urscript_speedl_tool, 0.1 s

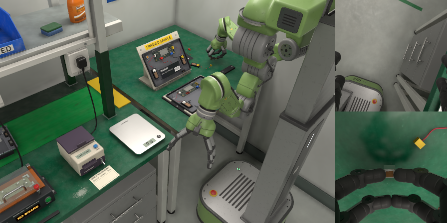R 317 953 1629, -9 96 26, -95 -1 -31, 8, tips 19 -13 131, 18 11 131, -18 6 130, -18 -7 130. L 102 778 680, -25 93 -29, -90 -11 42, 126, tips 18 74 147, 18 -74 147, -18 -74 147, -18 74 147. Base. Camera 1746, 2 65 76, 100 -3 0

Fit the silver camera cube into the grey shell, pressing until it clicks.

speedl(in_tool([-0.014, 0.009, -0.060, 0.00, 0.00, 0.00]), a=5) # right
rq_move(255) # right
set_thumb([0.000, 0.000, 0.000]) # right
set_index([0.000, 0.000, 0.000]) # right
set_middle([0.000, 0.000, 0.000]) # right
set_ring([0.000, 0.000, 0.000]) # right
speedl(in_tool([0.000, 0.000, 0.000, 0.00, 0.00, 0.00]), a=5) # left
rq_move(0) # left
set_thumb([0.000, 0.000, 0.000]) # left
set_index([0.000, 0.000, 0.000]) # left
set_middle([0.000, 0.000, 0.000]) # left
set_ring([0.000, 0.000, 0.000]) # left
set_base([0.000, 0.000, 0.00])
